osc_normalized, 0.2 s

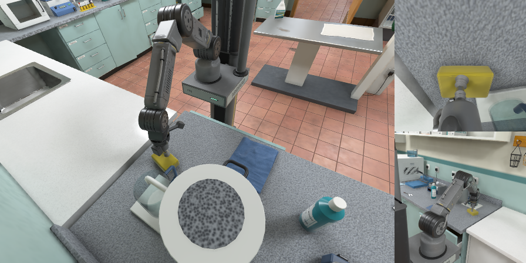R 611 138 924, 0 0 -100, 0 100 0, 40. Base. Camera 846 481 1505, -52 -40 -76, -54 84 -7

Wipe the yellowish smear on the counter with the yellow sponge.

[0.014, 0.055, -0.001, 0.000, 0.000, 0.000, -1.00, 0.000, 0.000, 0.000]
